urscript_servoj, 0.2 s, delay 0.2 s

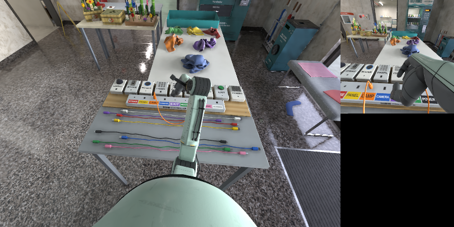R joints 7 28 114 22 -94 29, 703 53 147, 17 53 -83, 97 -23 5, 9, tips 22 36 129, 24 76 131, 8 52 89, -14 48 79. Torso joints 503. Base. Camera 106 8 678, 63 7 -77, 11 -99 0
servoj([0.1215, 0.4835, 1.9912, 0.3805, -1.6432, 0.4977])
rq_move(236)
set_thumb([0.022, 0.036, 0.129])
set_index([0.024, 0.076, 0.131])
set_middle([0.008, 0.052, 0.089])
set_ring([-0.014, 0.048, 0.079])
set_torso([0.503])
set_base([0.000, 0.000, 0.0000])

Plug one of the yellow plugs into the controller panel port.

servoj([-0.0768, 0.3705, 2.1354, 0.2376, -1.6382, 0.6163])
set_index([0.023, 0.076, 0.131])
set_ring([-0.014, 0.049, 0.079])
set_base([0.000, 0.000, 0.0003])
